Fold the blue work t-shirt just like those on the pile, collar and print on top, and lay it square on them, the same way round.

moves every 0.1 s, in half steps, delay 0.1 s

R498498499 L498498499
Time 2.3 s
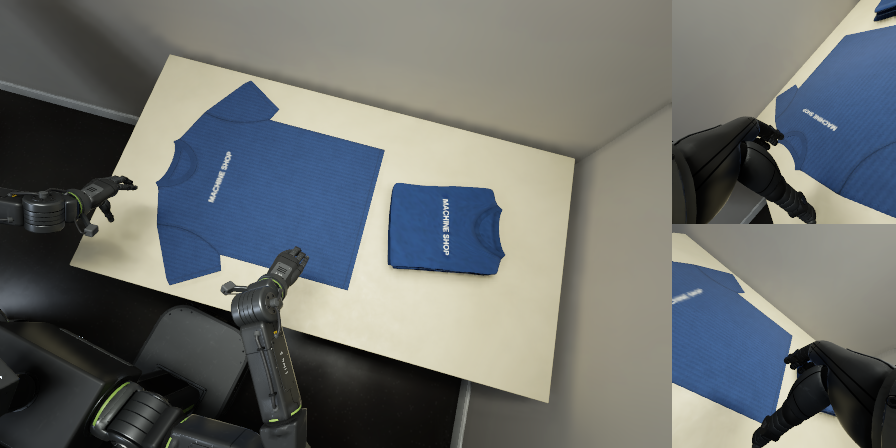C575 R479718282500600500543500590081t513490603i518589604m503590605r489590602l476588586e484688188 L372728327500600500457500410081t513510603i518411604m503410605r489410602l476412586e287670309

R509500496501504498500
R526504489501512498500
R546508482504520497500
R563512477505528496500
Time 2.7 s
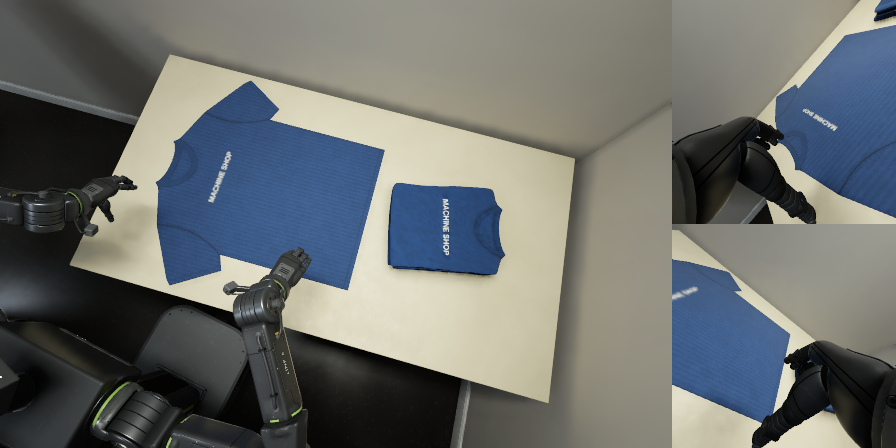C575 R481718282500600500546500589081t513490603i518589604m503590605r489590602l476588586e485688188 L372728327500600500457500410081t513510603i518411604m503410605r489410602l476412586e287670309

R576516473506534494500
R587518470506538494500
R595520467506542494500
R601520466507544492500
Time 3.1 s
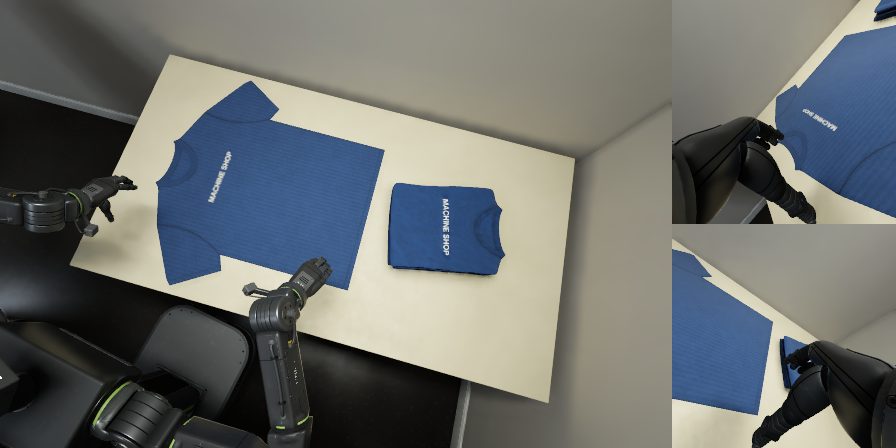C575 R494721278503600503561496579081t513490603i518589604m503590605r489590602l476588586e485694184 L372728327500600500457500410081t513510603i518411604m503410605r489410602l476412586e287670309

R602520467507546492500
R602520467507546492500
R597518468507544492500
R591518470505540491500
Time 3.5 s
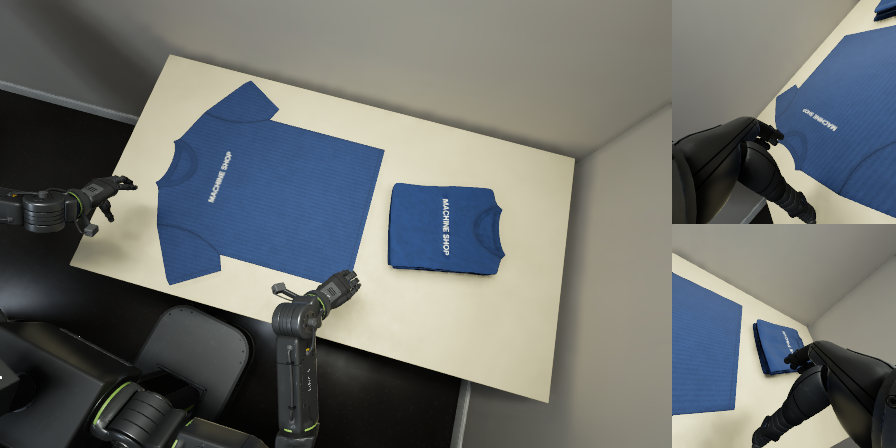C575 R512725272507600506580491559081t513490603i518589604m503590605r489590602l476588586e485699181 L372728327500600500457500410081t513510603i518411604m503410605r489410602l476412586e287670309

R581514473504536493500 L496500498
R568512475504530493500
R549508481503522495500
hold
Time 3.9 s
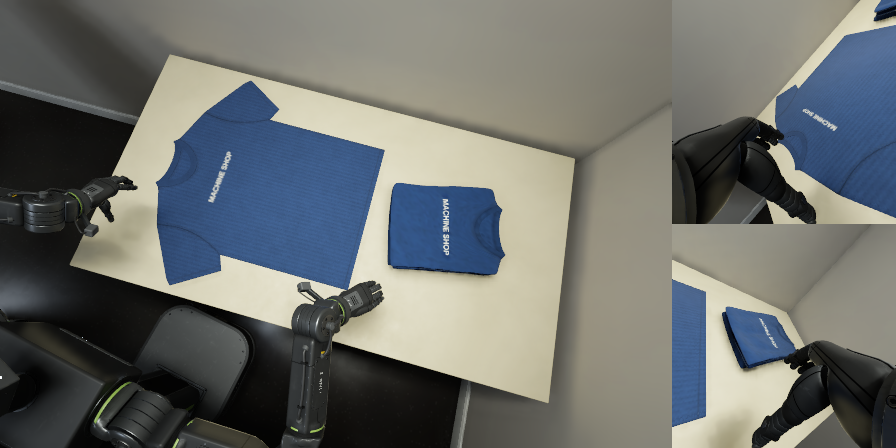C575 R523727269511599506588487545081t513490603i518589604m503590605r489590602l476588586e485700181 L372728327500600500457500410081t513510603i518411604m503410605r489410602l476412586e286670308

R512500495
hold
R498498499
hold
hold
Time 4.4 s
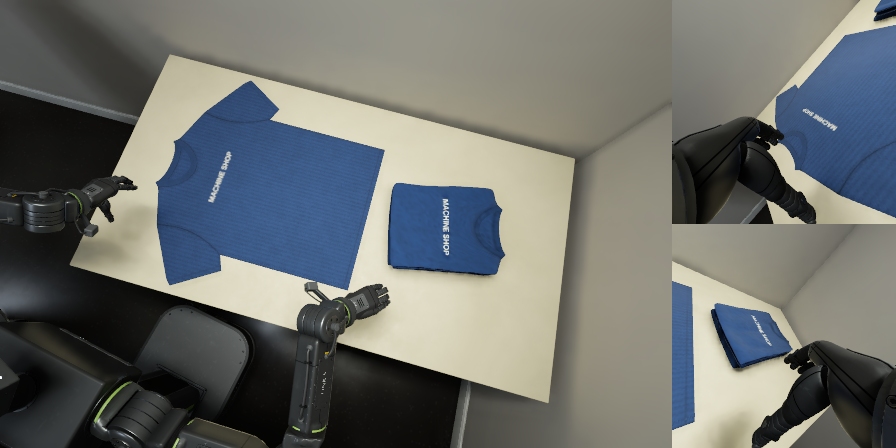C575 R526727268512599506590486542081t513490603i518589604m503590605r489590602l476588586e485700181 L372728327500600500457500410081t513510603i518411604m503410605r489410602l476412586e286670308

hold
R496496498
R494496499
hold
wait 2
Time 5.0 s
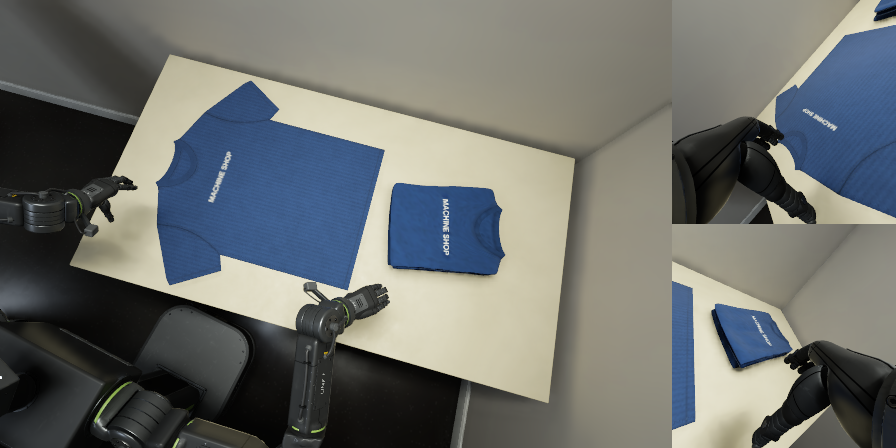C575 R526727268513599506590486542081t513490603i518589604m503590605r489590602l476588586e485700181 L372728327500600500457500410081t513510603i518411604m503410605r489410602l476412586e286670309

hold
B500497502
B498488505
B497475511
B496463516
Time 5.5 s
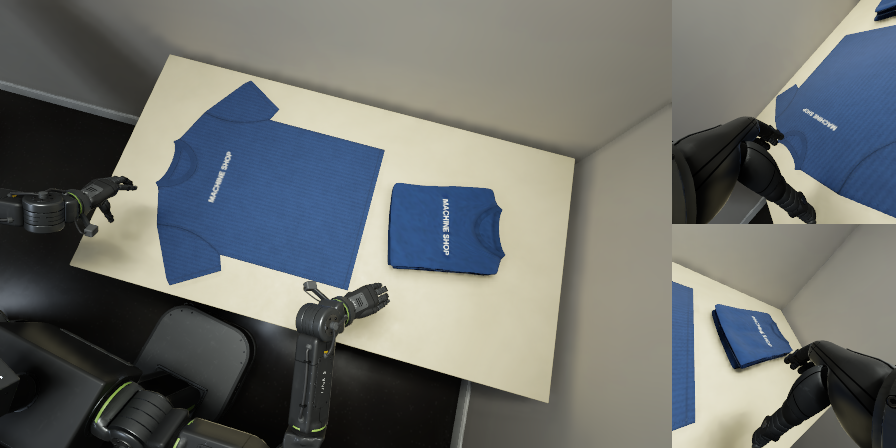C575 R526727268513599506589486543081t513490603i518589604m503590605r489590602l476588586e487700181 L372728327500600500458500409081t513510603i518411604m503410605r489410602l476412586e288670307

B495454520
B494447523
B493442526
R498498499 B493440526
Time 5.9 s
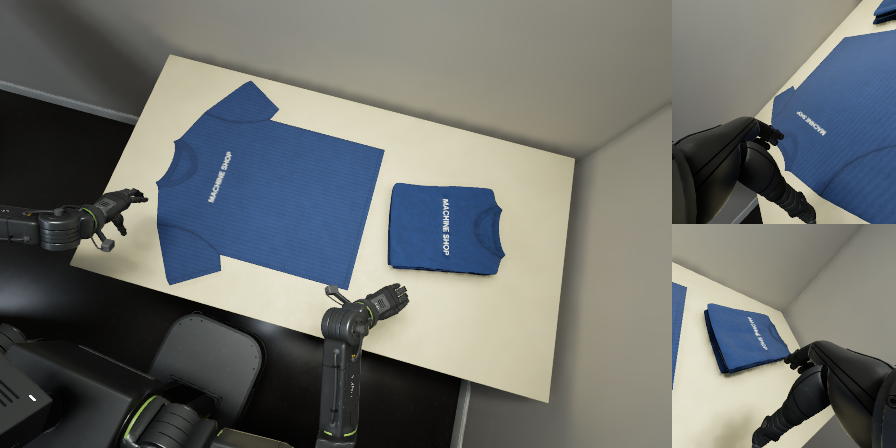C575 R540727268512599507587486547081t513490603i518589604m503590605r489590602l476588586e504700179 L382728317500600500463500407081t513510603i518411604m503410605r489410602l476412586e298670293

B494442525
B494447524
B495454521
B496463516
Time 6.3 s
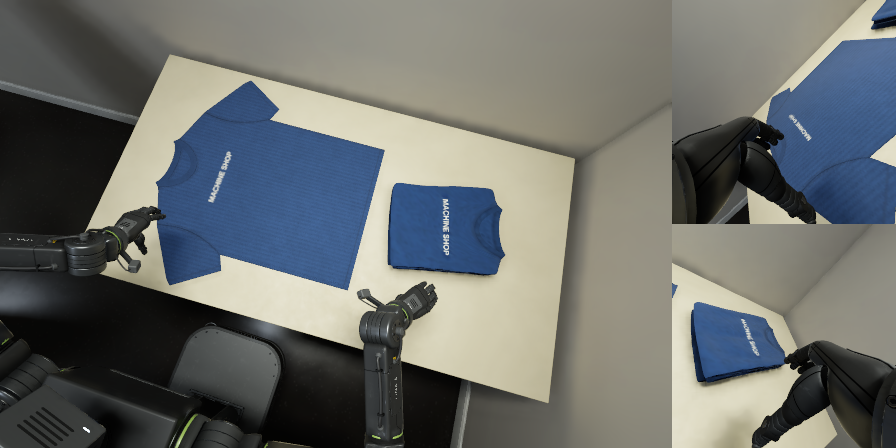C575 R557728268511599508583486554081t513490603i518589604m503590605r489590602l476588586e528700177 L396728306500600500470500404081t513510603i518411604m503410605r489410602l476412586e313670276

B497474511
B498486506
hold
hold
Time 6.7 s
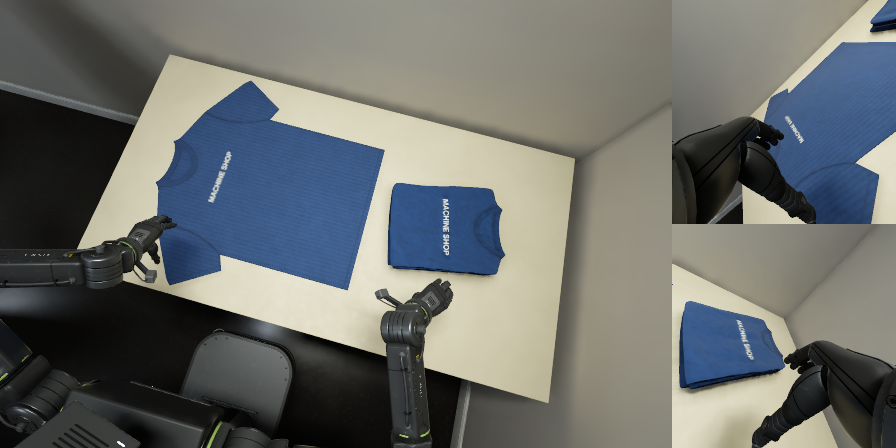C575 R564727270511599508581486557081t513490603i518589604m503590605r489590602l476588586e539700178 L402728301500600500474500403081t513510603i518411604m503410605r489410602l476412586e321670268

hold
hold
hold
hold
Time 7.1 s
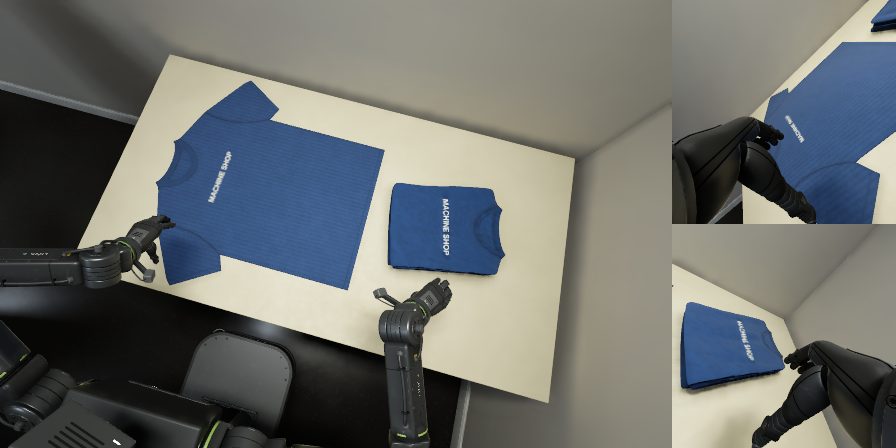C575 R564727270511599508581486557081t513490603i518589604m503590605r489590602l476588586e539700177 L402728301500600500474500403081t513510603i518411604m503410605r489410602l476412586e321670268

hold
hold
R485500508500496500500m500499500 L490504510r500501500
R471502516499492502500m500499500r500499500l500499501 L483510523l500501501
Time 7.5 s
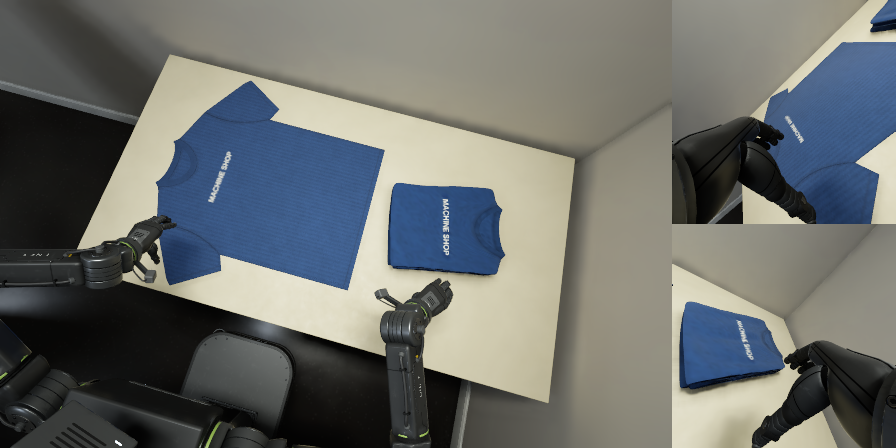C575 R564727270511599508581486557081t513490603i518589604m503590605r489590602l476588586e539700177 L402728301500600500474500403081t513510603i518411604m503410605r489410602l476412586e321670268

R455506528497486501500t500507502i500496501m500498500 L473516538t500493502i500504501m500502500r500501500
R443508537497482501500t500502501i500498501m500498500r500498500 L467522548t500498501i500502501r500502500
R433512543496480503500t500509502i500495501m500497500 L460526558t500491502i500505501m500504500
R426518548496476503500t500499500i500499500r500498500l500499501 L457532563t499500500i500501500r500502500l500501501
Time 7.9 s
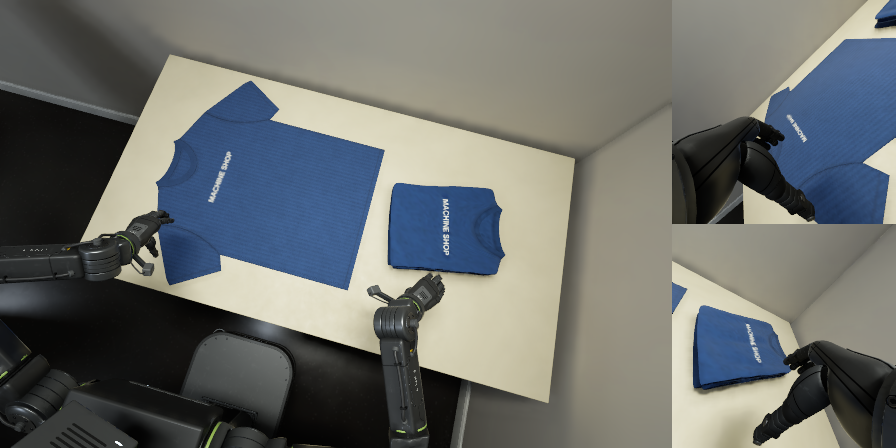C575 R559728273510599508578487562081t513493604i518586605m503588605r490589602l476587586e539698180 L399730306500600500474500403081t513507604i518414605m503412605r490412602l476413586e319673268

R420526555495474504500t500499500r500498500 L453538570t500501500
R417534557495472504500t500499500i500500499m500498500r500498500 L450546575t500501500i500500499m500502500r500502500e477552508
R415544561495470504500t500506501i500496501m500498500r500498500l500498501 L448552579t500496501i500504501r500502500l500502501
R414554562495468504500t500501500i500498500m500498500r500498500l500498501e495494563 L447560581t500499500i500502500m500502500r500502500l500502501
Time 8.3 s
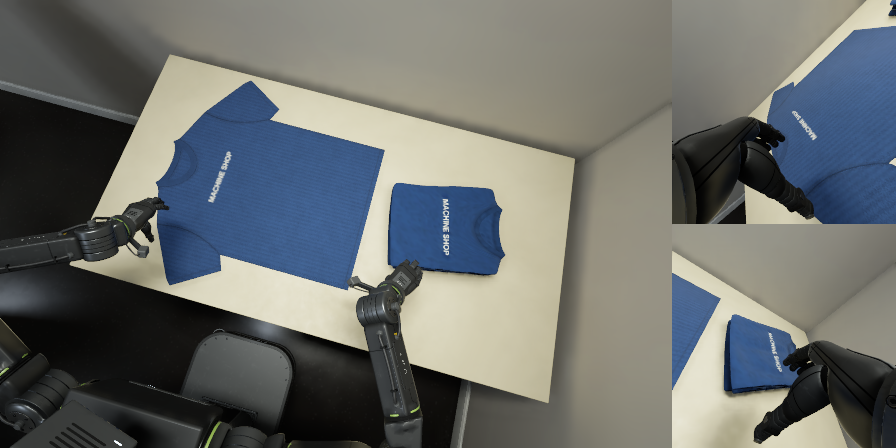C575 R545733283508600506567491573078t513494605i518584605m503585605r490586602l476585587e538693189 L391737319500600499474499404078t512506605i518416605m503415605r490414602l476415587e314681269

R416568562495468504500t500507501i500495501m500498500r500497500 L447566581t500493501i500505501m500502500r500502500
R422580560495468504500t500518501i500489501m500494500r500497500l500499501 L449572577t501482502i500510501m500505500r500503500l500501501e494556515
R432590554497466505500t500501500i500499500m500499500 L452580572t500500499i500501500m500502500r500503500
R441598550497466505500t500511500i500494500m500496500r500497500l500499501 L456586565t500492500i500504500m500504500r500503500l500501501
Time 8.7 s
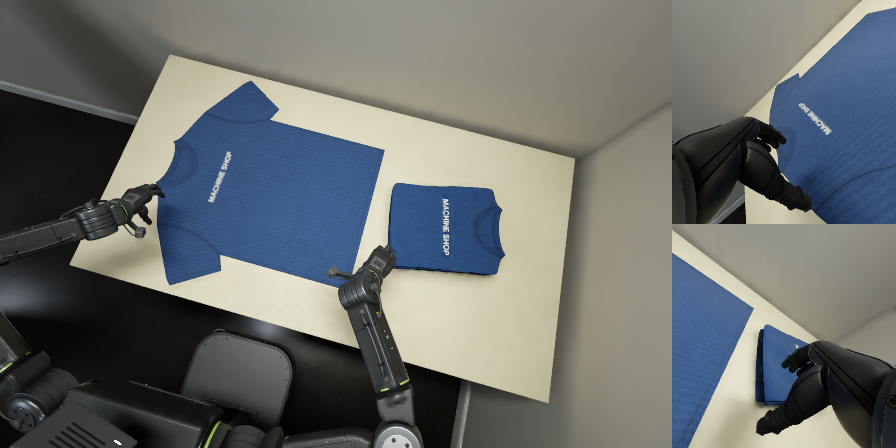C575 R532744293505600503554494584059t513507606i518576606m503581605r490583602l477582589e537693200 L383748332500600499474499404060t513494607i518424606m503419605r490417602l477418589e313689271

R455602541497468505500t500491498i500504499m500499500r500498500 L461592554t500510498i500496499m500501500
R465604535495470504500t500500499i500499500m500497500r500497500l500498501e492538553 L468594546t500501500i500501500m500502500r500503500l500502501
R474602527495472504500t501515499i500491500m500493500e492542548 L475592537t501487499i500508500m500506500r500502500
R481598522496474503500t500499500i500499500m500499500e491538541 L483590527503502499500t500502500i500499500m500501500
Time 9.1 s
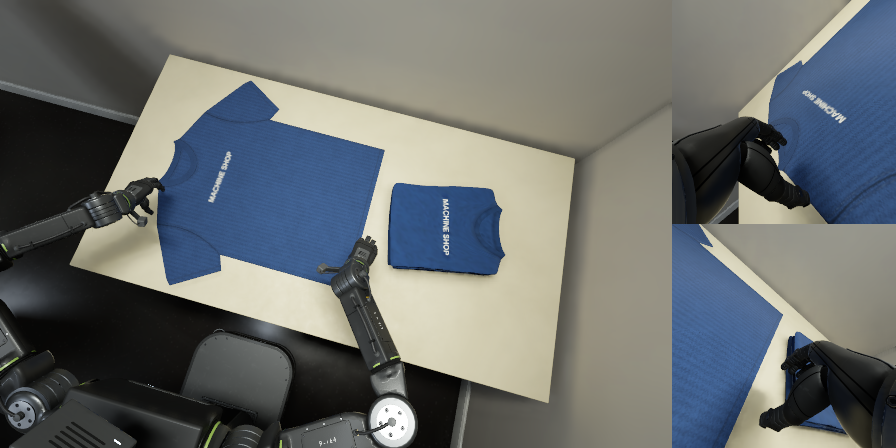C575 R525758300502600502540498592062t513504605i518577606m503579605r490580602l477580590e536696207 L378760340500600499474499403064t513498605i518422606m503421605r490420602l477420590e314695273

R489590517499480502500t500493499i500504499 L488582518t500492500i500504500m500503500
R493582512499486502500 L492576511t499509499i500495499m500498500
R498570508 L494564506
R499558506502496501500 L497554501
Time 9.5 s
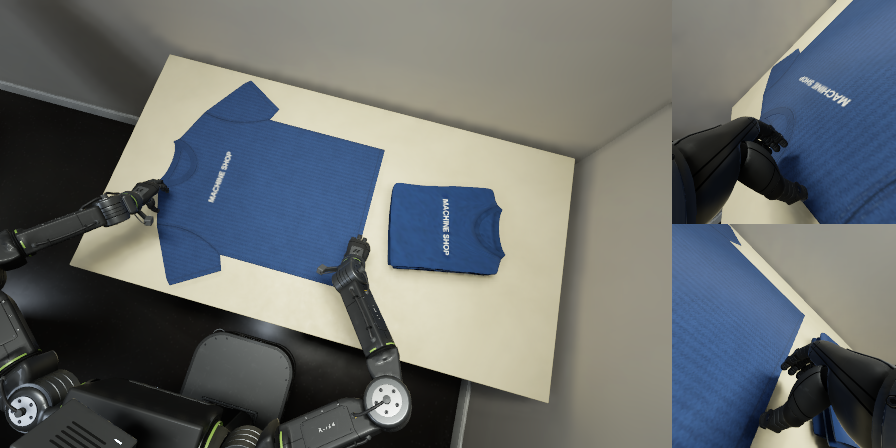C575 R522773303501600500528500596062t513503605i518577605m503578605r490579602l477580590e535702213 L375774344500600500473500404055t513492606i518426606m503424605r490421602l477420590e316701276

R501538503 L498536499e506526506
Le504520505
hold
hold
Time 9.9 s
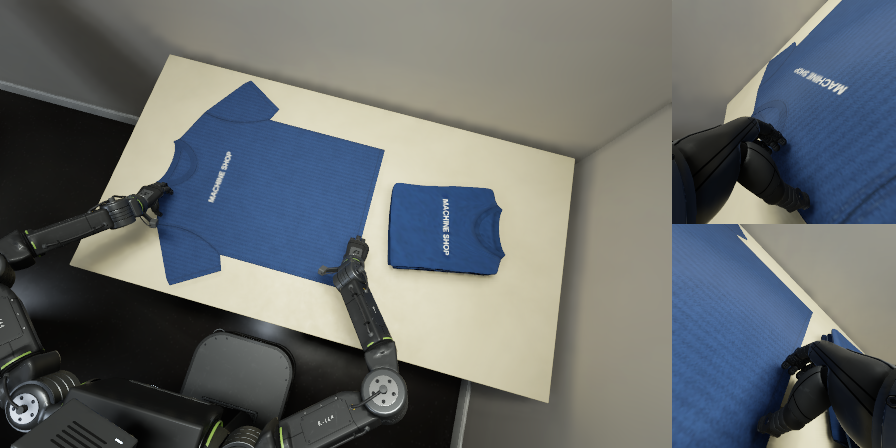C575 R522781304500600500527500596065t513501604i518578605m503578605r490579602l477580590e534705215 L375781345500600500473500404064t512499605i518422605m503422605r490421602l477420590e317705277

R499500497
hold
R499500497 L501500498
R499502497 L501502498
R498506499 L501506498
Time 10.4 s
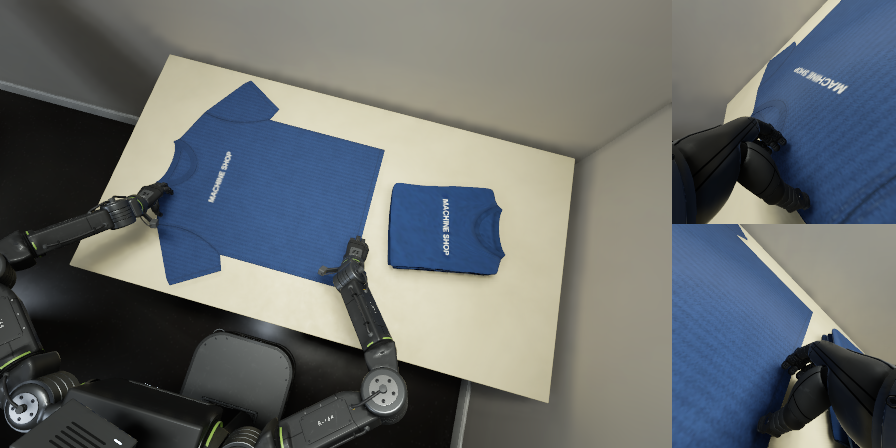C575 R522781304500600500527500596065t513501604i518578605m503578605r490579602l477580590e534705215 L375782345500600500473500404064t512499605i518422605m503422605r490421602l477420590e317705277

R498510499 L501510498
R496514500 L504514497
R496516500 L504516497500498500500
R496514500 L504514497
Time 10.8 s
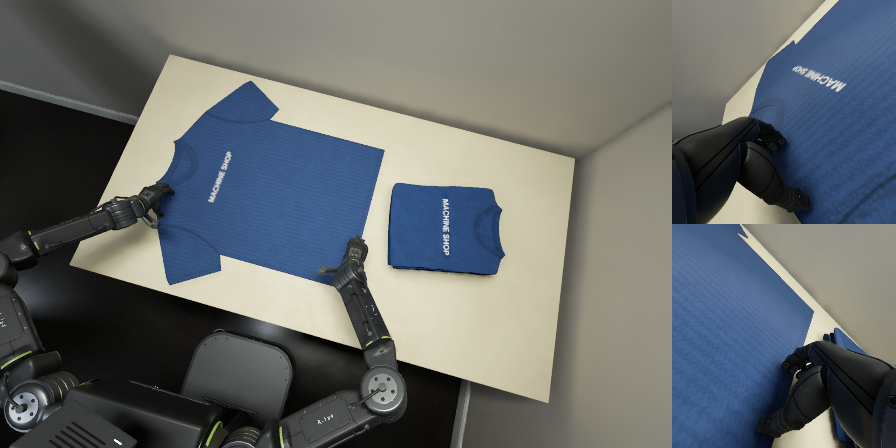C575 R522783304500600500527500596065t513501604i518578605m503578605r490579602l477580590e534706216 L375783345500600500473500404064t512499605i518422605m503422605r490421602l477420590e317706277

R498512499 L504510497
R498508499
L501506498
hold
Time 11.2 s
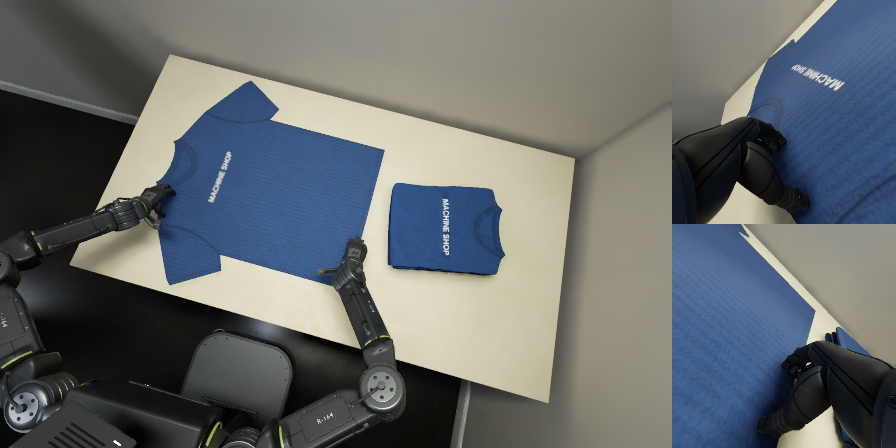C575 R522785304500600501527499596065t512501604i518578605m503578605r490579602l477580590e533707216 L376785345500600501474501403064t512499605i518422605m503422605r490421602l477420590e318707278

R498504499497500501500 Lt501501499m500499500
hold
Lt502500500m500499501
hold
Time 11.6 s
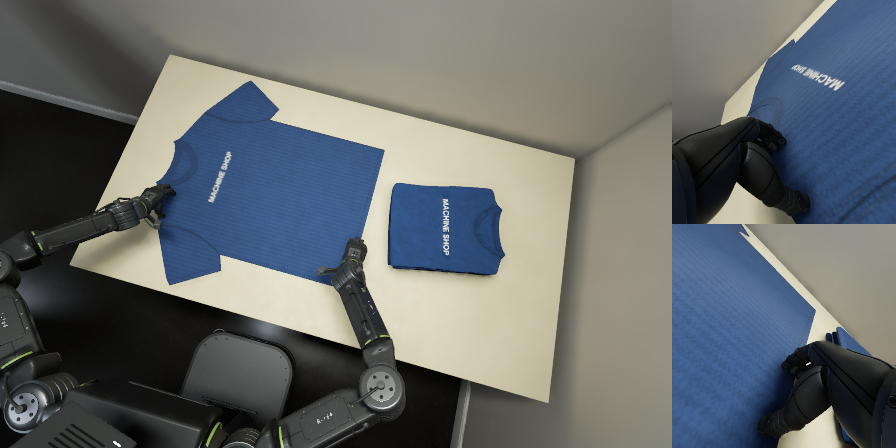C575 R522785304500600500527500596065t512501604i518578605m503578605r490579602l477580590e533707217 L376785345500600501474501403065t512500604i518422605m503422605r490421602l477420590e318707278

Rt500502500i500498500m500498500r500497500l500498501 Lt501498501i500501501m500500501r500503500l500502501
Rt501512501i500493501m500496501r500493500l500494502 Lt501489500i500506500m500503500r500508500l500507502
Rt501525498i500487500m500493500 Lt501478499i500512500m500506500
Rt502530496i500483500m500491500r500495500l500495501 Lt502465495i500518499m500509499
R501506498t501520497i500488499m500492500r500495500l500495500 Lt502468493i500518498m500511499r500505500l500504500
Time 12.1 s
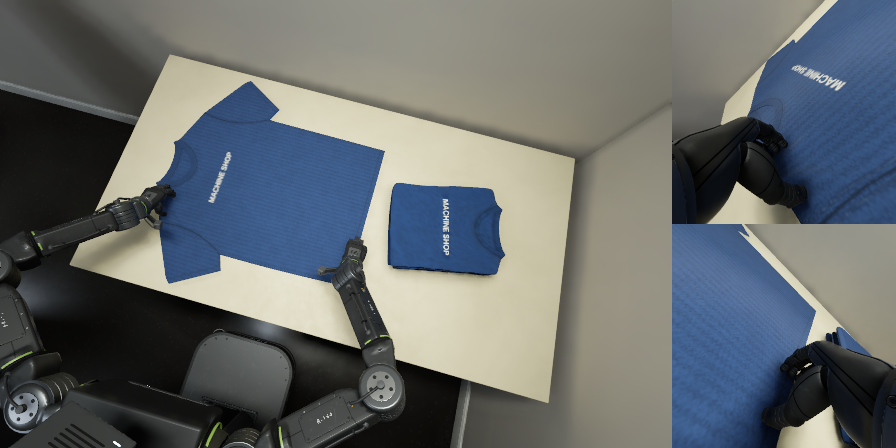C575 R522785304500600500527500596044t513515604i517570606m503573605r490573602l477574592e533707217 L376785345500600501474501403047t513488604i517430605m503426605r490428602l477427592e318707278

Ri500490499m500491500r500490500l500491500 Lt501483496m500511499r500509500l500509500
Rt500499501i500492499m500492500r500487500l500488500 Lt500499500i500509499m500509500r500513500l500512500
Rt499496501i500495500m500493500r500489500l500490500 Lt499507503i500504500m500506501r500512500l500511500
Rt499496501 Lt499507503l500507500
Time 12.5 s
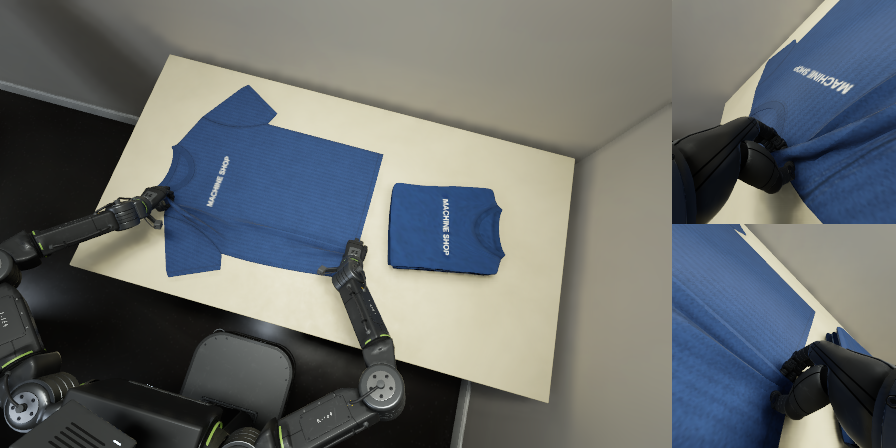C575 R522785305500600500527500596020t514528602i517559605m503563604r490561602l477562592e533707217 L376785345500600501474501404012t514466600i517444604m503440604r490439602l477438592e318707278

Rt499492502i500502501m500502501r500501500l500501501 Lt499510503i500497501m500498501r500499500l500499501
Rt499486502i500509501m500508501r500510500l500510501 Lt499517502i500489501m500490501r500489501l500489501
Rt500481501i500514500m500512500r500515500l501513500 Lt499522502i500483501m500486501r500485500l500486500
R499506497t500483500i500514500m500511500r500513500 Lt500520501i500484501m500487501r500487500l501490499
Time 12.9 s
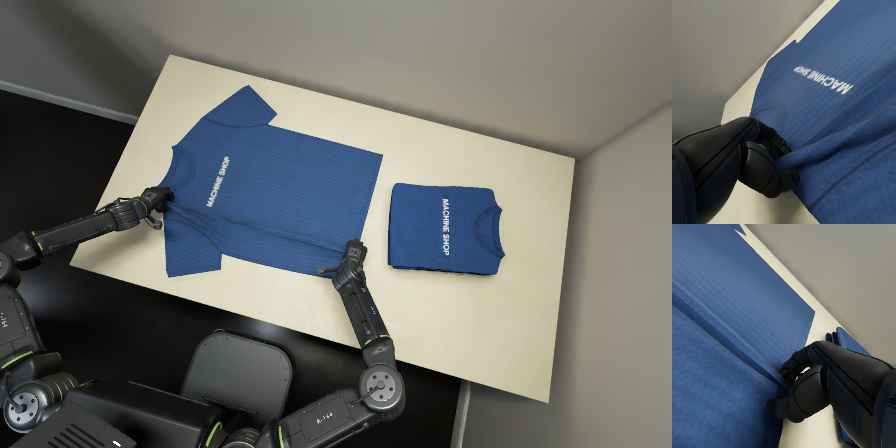C575 R522785304500600500527500596032t513518604i517563605m503565605r490564602l476566593e533707217 L376785345500600501474501404029t513479604i517439605m503437605r490437603l476434593e318707278

Rt500486499i500511499m500509500l500506499 Lt500516500i500487500m500490500l501493498
Rt500490500i500507500m500506501l500503499 Lt500512499m500493500
Ri500505500m500505501 Lt500508499i500495499m500495500
Rt500497500
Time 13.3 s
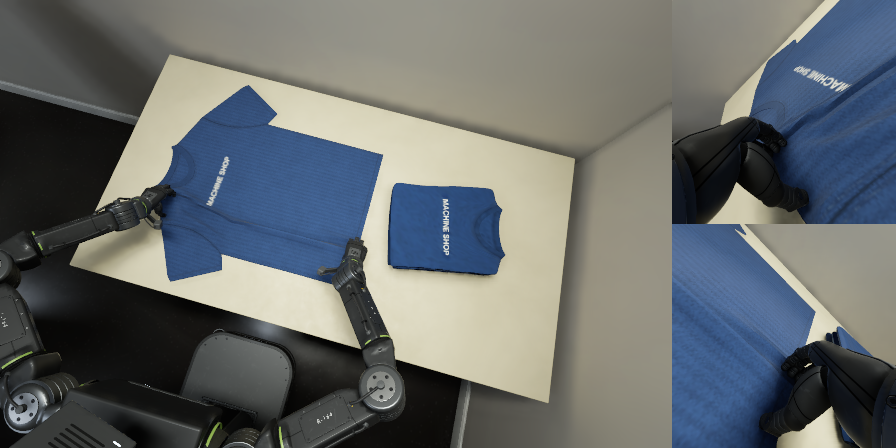C575 R522785304500600500527500596060t513502604i517575605m503574605r490574602l477574592e533707217 L376785345500600501474501403060t512498604i517425605m503425605r490427603l477425591e318707278

Rt500503500i500499500m500501500r500498500l500500499 Lt500492501i500503501m500501501r500504500l500504500
Rt501522499i500488500m500494500r500495500l499498499 Lt501476499i500512500m500506500
Rt503541492i500478498m500489499 Lt503459492i500522498m500511499
Rt505550483i500471495m500483498r500495500l499497499 Lt505452482i500527495m500515498r500503500l500502500
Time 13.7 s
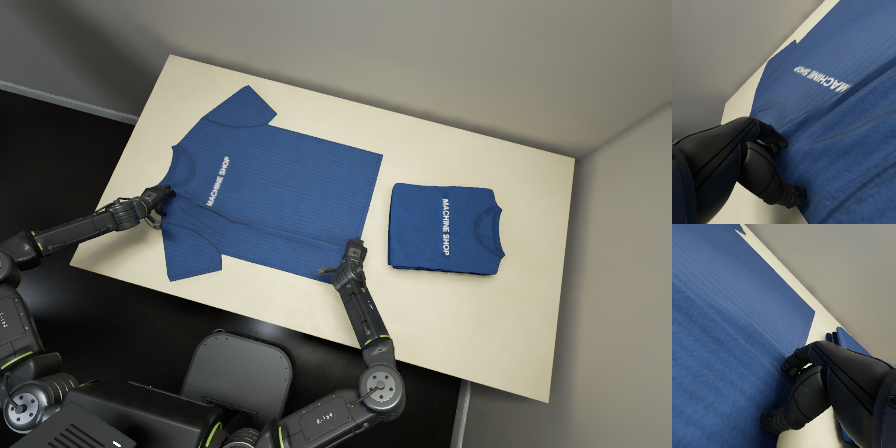C575 R522785304500600500527500596048t513511604i517571605m503572605r490571602l477570593e533707217 L376785345500600501474501403045t512487604i517431605m503428605r490430603l477429591e318707278

Rt504536484i500476494m500483497r500492500l500493499 Lt504468486i500522495m500515498r500507500l500507500
Rt501512495i500485496m500486498r500488500l500488500 Lt501491497i500513497m500512499r500512500l500513500
Rt500502500i499489497m500491499r500489500l500488500 Lt500501502i499509498m500507500r500512500
Rt499495503i499494499m500497500r500495500l500496501 Lt499507505i499504500m500501501r500505500l500504501
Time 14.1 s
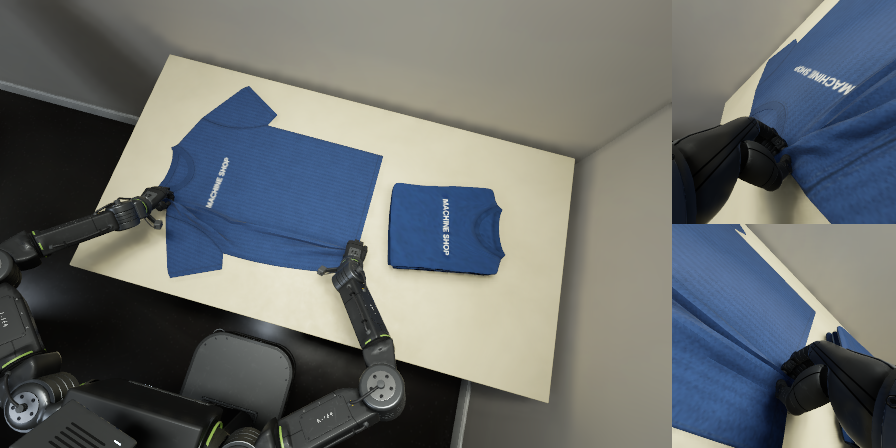C575 R522785305500600500527500596002t516541597i518556604m503556603r490560602l477561592e533707217 L376785345500600501474501403001t515457596i518445604m503443603r490439603l477438592e318707278

Rt498481506i500504501m500507501r500506500l500506500 Lt498521507i500494501m500493501r500494500l500495501
Rt497473506i500512501m500512501r500511500l501511500 Lt498529506i500487501m500488501r500489500l500489500
Rt498474504i500514502m500513502r500510500l500510499 Lt498526504i500485502m500488502r500490499
Rt498479501i500514501m501511501l500506500 Lt499518501i500487501m500490501
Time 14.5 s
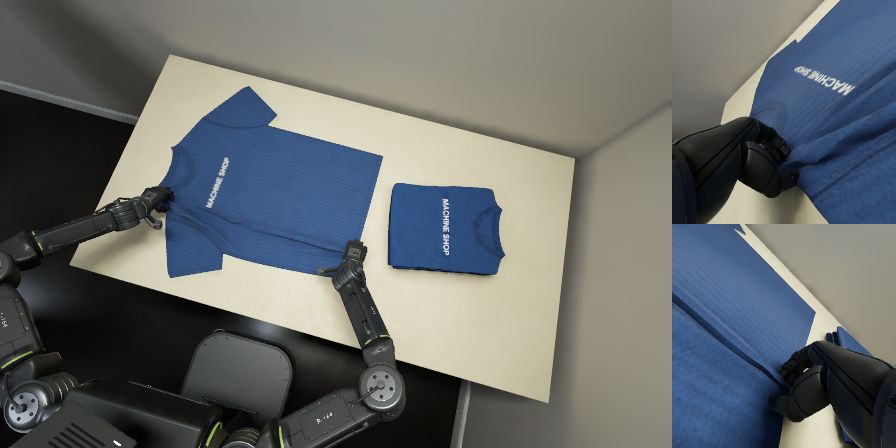C575 R522785304500600500527500596028t513521604i517561604m503563604r490565603l477566592e533707217 L376785345500600501474501404029t513479604i517439605m503437604r490435603l477433592e318707278

Rt499485500i500510500m501508501l500503500 Lt499512500i500491500m500493501
Rt500490500i501507500 Lt500508500
Rt500501501i500499501m500500501r500498500l500498500 Lt500499500i500501500m500501500r500502500l500502500
Rt501512500i500495500m500498500r500496500l500496500 Lt501489500i500505500r500504500l500504500
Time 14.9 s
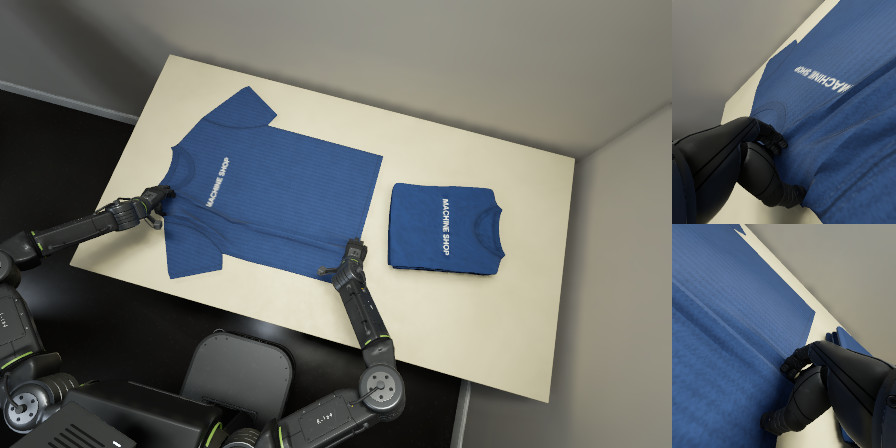C575 R522785304500600500527500596054t512504604i518571605m504570605r490568602l477570592e533707217 L376785345500600501474501404051t512493604i517429605m503430605r490431602l477430592e318707278

Rt502533494i500484498m500493499 Lt502470495i500514499m500506499
Rt505546484i499475495m500488498 Lt504457485i500522496m500511498
Rt505543480i499475493m500485497r500495500l500495500 Lt505459480i500524494m500514497r500504500l500503500
Rt503521490i500484495m500487498r500492500l500491500 Lt503480490i500516496m500511498r500508500l500507500
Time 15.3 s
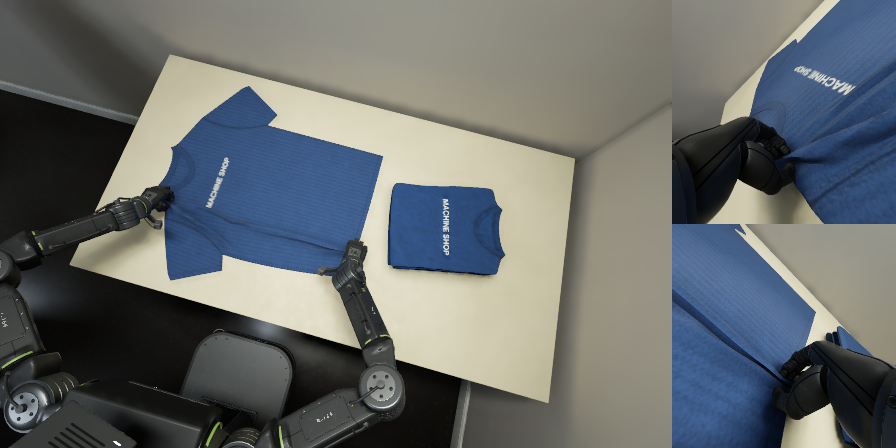C575 R522785305500600500527500596006t515539597i517554603m504561603r490564603l477566592e533707217 L376785345500600500474501403005t514460597i518445603m503439603r490435602l477434592e318707278

Rt501510496i500487496r500491500l500491500 Lt501494499i499510498m500507500r500508500l500508500
Rt500502500i500491498m500497500r500496500l500496500 Lt500502503i499506499m500503501r500504500l500504500
Rt498487505i500501501m500503501r500503500l500504500 Lt498516506i500498500m500497501r500497500l500497500
Rt498477507i500507502m500507502r500507500l500507500 Lt498526507i500492501m500494501r500494500l500494500
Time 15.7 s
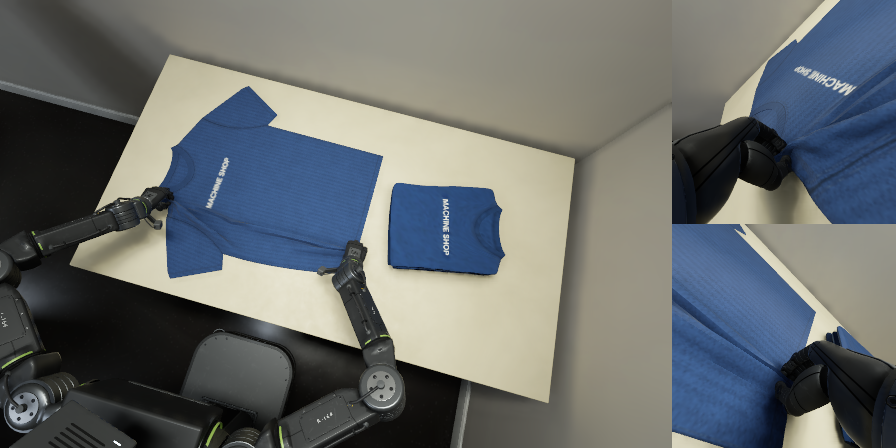C575 R522785304500600500527500596004t515539598i517555604m504556604r490556603l477558592e533707217 L376785345500600501474501404001t515458598i517445604m503444604r490442602l477441592e318707278

Rt498476506i501509502m500508502l500507500 Lt498526506i500491502m500492502l500494500
Rt499480502i501510501m500507501 Lt499516503i500490502m500492502
Rt499486500i501508500m499506501 Lt500509501i500492501
Rt500490500i500506500 Lt500505500m501496500
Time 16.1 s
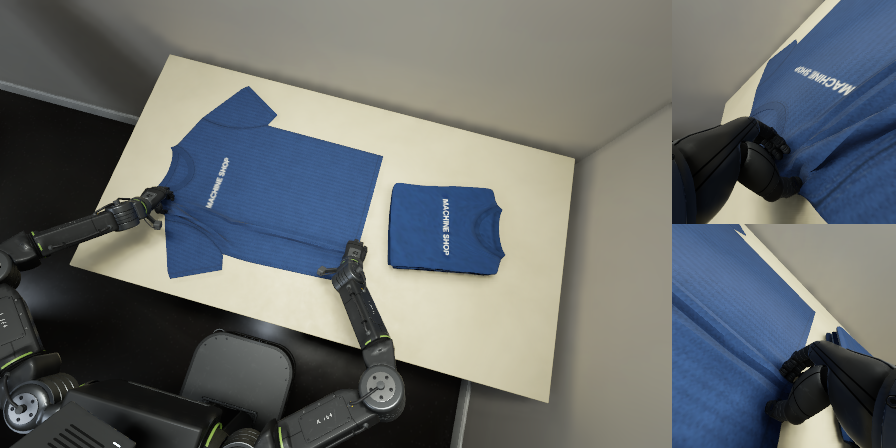C575 R522785304500600500527500596035t513515605i518562605m504563605r490563603l476565592e533707217 L376785345500600501474501404034t512484604i517438605m503437605r490437602l477435592e318707278

Rt500494500
Rt500502500i500501500m500501500r500496499l500496500 Lt500493500i500502500m500501500r500505500l500505500
Rt502524496i500490499m500496499 Lt502475495i500512498m500507499
Rt504541487i499481496m501490498 Lt504460484i500521494m500512497
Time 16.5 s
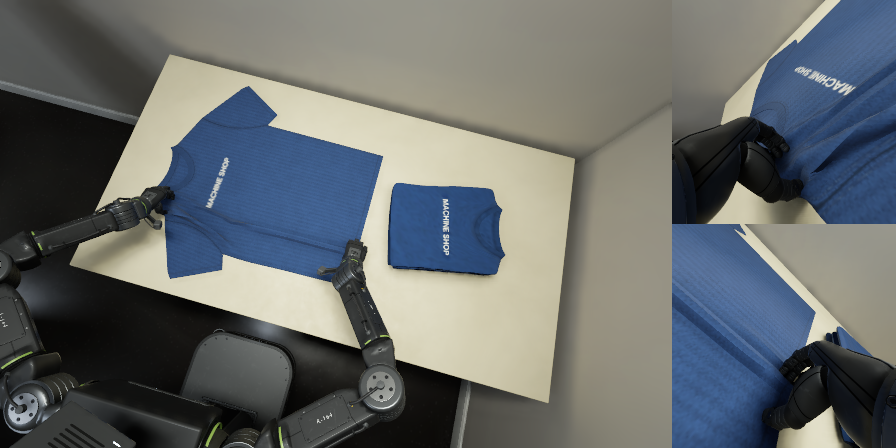C575 R522785304500600500527500596042t512510604i518565605m503564605r490561602l476563592e533707217 L376785345500600501474501404035t512483604i517436605m504436605r490439602l477437592e318707278

Rt506547477i499475492m501487496r500499500 Lt506459478i499525492m500514496r500503500l500503500
Rt504531483i499481493m501487497r500496500l500495500 Lt503479489i499515495m500509498r500505500l500505500
Rt502514494i500486496m500492499r500494500l500493500 Lt501491496i500510498m500505500r500505500l500506500
Rt501508498i500489498m500494500r500494500l501493500 Lt501497500i501507499m500503501r500505500l500505500
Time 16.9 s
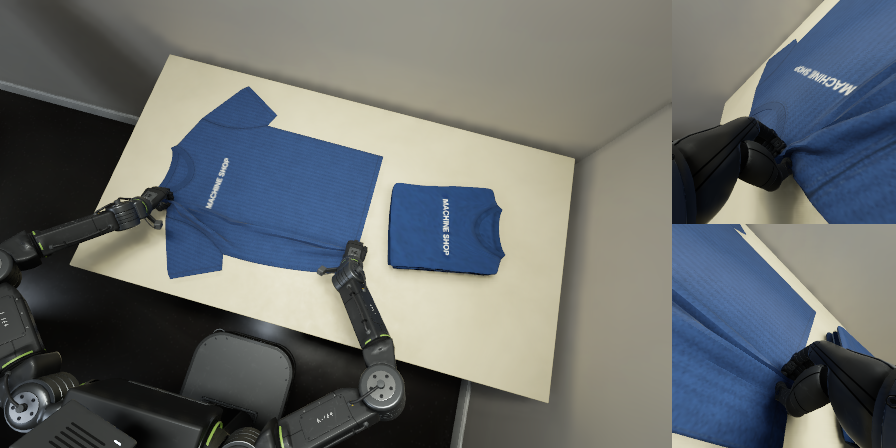C575 R522785304500600500527500596002t515540598i516554603m504555603r490557602l476559592e533707217 L376785345500600501474501404001t514460599i517447603m503446603r490444602l476442592e318707278

Rt500504499i501491498m500496499r500496500 Lt500500501i500506499m500502500l500503500
Rt499500501i500494499m500498500r500499500l500499500 Lt499504502i500503500m500501500r500501500l501500500
Rt498490503i501500500m500501500r500503500l500504500 Lt499512504i500498501m500497501r500497500l500496500
Rt498484504i500504501m500504501r500505500l500506500 Lt499516504i500495501m500495501r500494500l500494500
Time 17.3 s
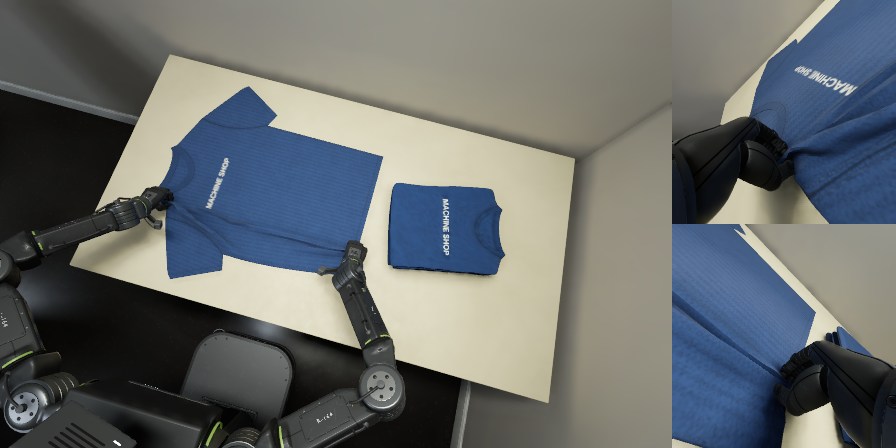C575 R522785305500600500527500596006t514535601i517553604m504554604r489554602l477555592e533707217 L376785345500600501474501403006t513465602i517448604m503447604r490447602l477445592e318707278

Rt498484504i500505501r500505500 Lt499515503i500494501
Rt499487502i500506501m499505501 Lt499510501i500493501m500495501
Rt499491501i500506501m499504501 Lt500507501
Rt500492501m499503501 Lt500506501i501495501m500497501
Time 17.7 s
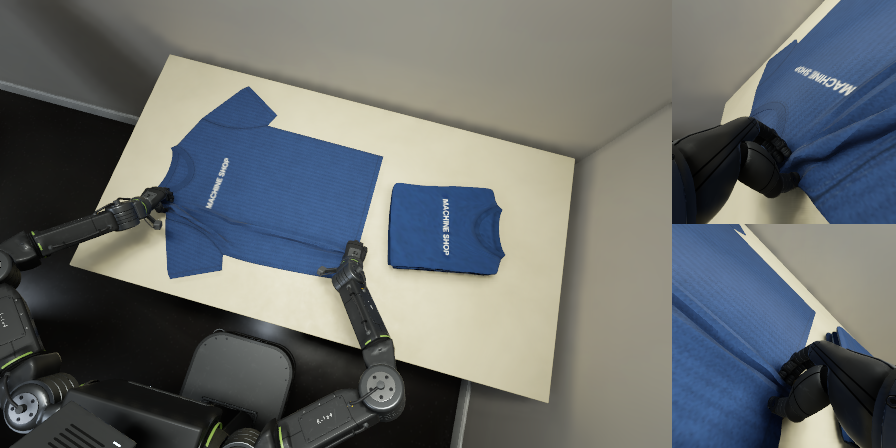C575 R522785304500600500527500596025t512520604i518557605m503558605r489559602l477560592e533707217 L376785345500600501474501403024t512479604i517443605m503442605r490442602l477440592e318707278

Ri500504501
Rt501500500i500502500r500496500l500497500 Lt500499500i500499500r500504500l500503500
Rt502520495i500491498m501496499r500495500l500496500 Lt502481495i500508498m500504499r500505500l500504500
Rt504537485i500482494m501491497 Lt504465485i499518494m500509497
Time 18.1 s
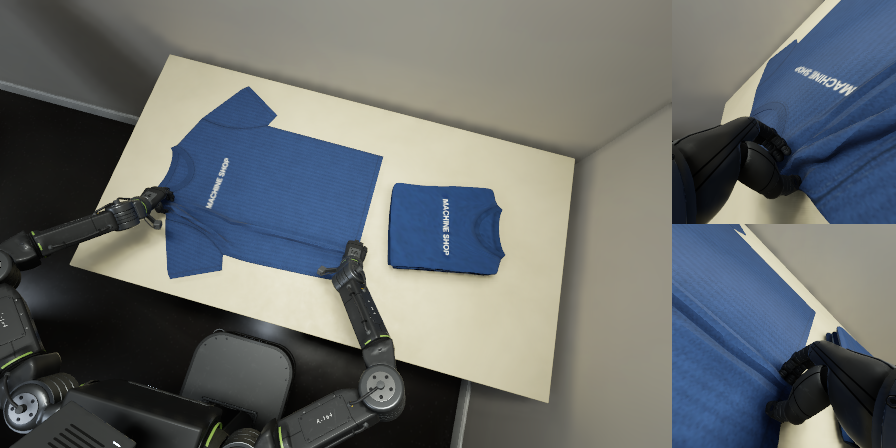C575 R522785304500600500527500596028t512518604i517559605m503559605r489557602l477558592e533707217 L376785345500600500474501403026t512480605i518442605m503441605r490443602l476442592e318707278

Rt506544475i499476491m501488496 Lt506457474i499524490m500513495
Rt505529482m500490497r500497500l500497500 Lt504474483i499517493m500509497r500502500l500503500
Rt503522488i500485495m500493498l500497500 Lt503481490i500513496m500505499r500503500
Rt503516493i503487496m500494499r500496500l500496500 Lt502488495i502510498m501503500l501503500
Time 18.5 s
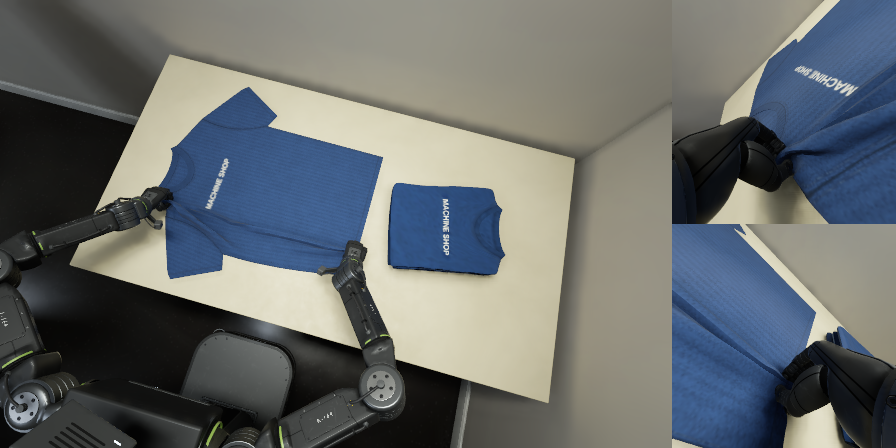C575 R522785304500600500527500596002t512537600i514552603m503552603r489553602l477555592e533707217 L376785345500600500474501404001t513462600i515448603m503448603r490447602l476445592e318707278

Rt504517492i503486496r500496500l500496500 Lt502487494i501511497m501504499r500503500l501503500
Rt502514494i501487496r500496500 Lt501490496i500510497m500504499r500503500l500503500
Rt503523487i500481493m501491497r500496500l500497500 Lt502481490i500515495m500507498r500503500l500503500
Rt503523487 Lt503478488i500517494m500507498
